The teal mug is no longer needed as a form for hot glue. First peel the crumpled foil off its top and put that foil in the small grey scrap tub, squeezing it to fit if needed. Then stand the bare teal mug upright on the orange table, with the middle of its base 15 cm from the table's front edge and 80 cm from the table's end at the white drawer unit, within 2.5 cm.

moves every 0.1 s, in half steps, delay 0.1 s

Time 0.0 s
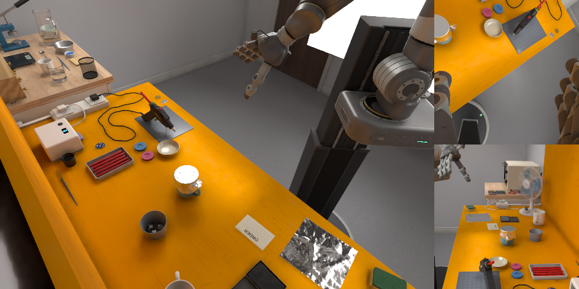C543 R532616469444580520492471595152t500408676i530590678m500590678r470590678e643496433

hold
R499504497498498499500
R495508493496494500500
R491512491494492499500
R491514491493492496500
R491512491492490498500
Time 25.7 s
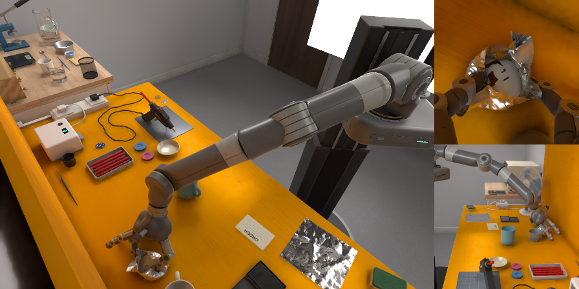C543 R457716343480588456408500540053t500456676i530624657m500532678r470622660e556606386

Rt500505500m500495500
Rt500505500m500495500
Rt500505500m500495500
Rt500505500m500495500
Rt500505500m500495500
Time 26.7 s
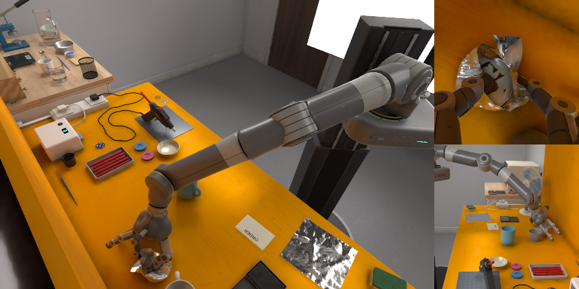C543 R457716343480588456408500540026t500469676i530624657m500518678r470622659e556606386

Rt500505500m500495500
Rt500505500m500495500
Rt500505500m500495500
Rt500505500m500495500
Rt500505500m500494500
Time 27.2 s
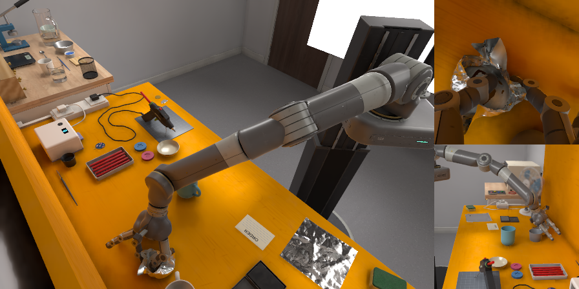C543 R457716343480588456408500540012t500476676i530624657m500511678r470622659e556606386

Rt500505500m500494500
Rt500505500m500495500
Rt500505500
Rt500505500
Rt500505500
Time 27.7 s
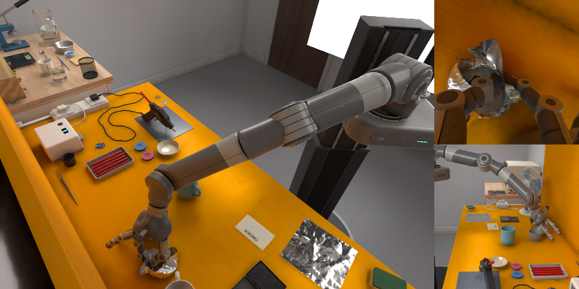C543 R457716343480588456408500540000t500482676i530624657m500504679r470622659e556606386

Rt500506500
Rt500507499
Rt500503499m500496499
Rt500505497i500499502m500491496r500501499
Rt500508496i500495505m500487494r500497502
R500490500i500493506r500493506
R500470500i500493506r500492507
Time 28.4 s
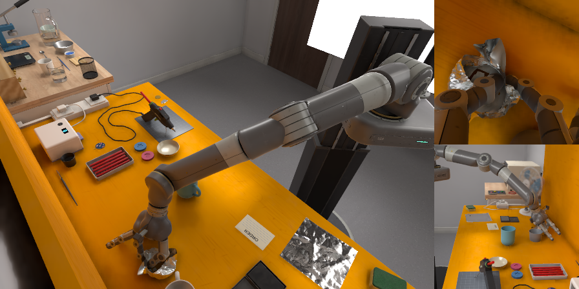C543 R457715343480588456408500540000t500484677i530622659m500506679r470619662e556606386

R500452500i500492506r500494505e505460482
R500442500i500492506r500495504e507452481
R502432501i500492506r500496503
R500422504i500492505
R496428521500506500500i500492505r500498501
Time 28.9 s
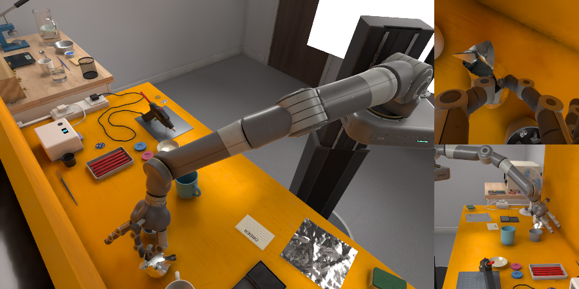C543 R457700344480587456408499540000t500484677i530611668m500506679r470610669e557594382

R492450550501514498500e505450498
R487474572501520498500i500493504e503466504
R484492579498522499500r500497502
R484500582500524500500r500495503
R485504585500524500500i500497501
